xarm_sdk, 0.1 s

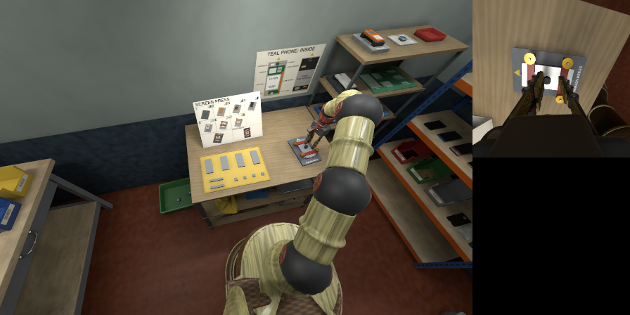R 651 -357 88, 0 0 -100, -93 -37 0, 34. Base. Camera 49 179 967, 53 -6 -85, -11 -99 0
arm.set_servo_cartesian([651.0, -356.7, 87.6, 179.9, 0.0, -68.3])
arm.set_gripper_position(219)
base.move(0.0, 0.0, 0.0)

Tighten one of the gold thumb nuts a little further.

arm.set_servo_cartesian([656.3, -348.0, 87.5, 179.9, 0.1, -40.3])
base.move(0.2, 0.0, 0.0)
